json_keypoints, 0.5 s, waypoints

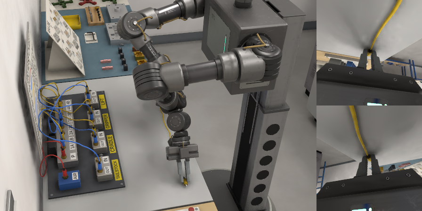R 306 -242 16, -4 -65 -75, 100 -5 -1, 12. L 334 317 17, 3 63 -78, -100 5 0, 13. Base. Camera 686 1341 1135, -19 -78 -59, -97 23 1
{"right": {"points": [311.0, -163.0, 106.7, 290.1, -240.7, 16.2, 322.2, -242.4, 16.0]}, "left": {"points": [329.5, 241.8, 110.3, 317.3, 317.9, 16.9, 349.8, 316.2, 16.9]}, "base": [0.0, 0.0, 0.000]}

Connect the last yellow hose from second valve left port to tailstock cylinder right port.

{"right": {"points": [333.0, -154.2, 151.2, 318.6, -228.7, 57.7, 339.0, -230.4, 58.1]}, "left": {"points": [341.8, 236.6, 149.2, 335.8, 309.0, 53.1, 356.3, 308.3, 53.4]}}
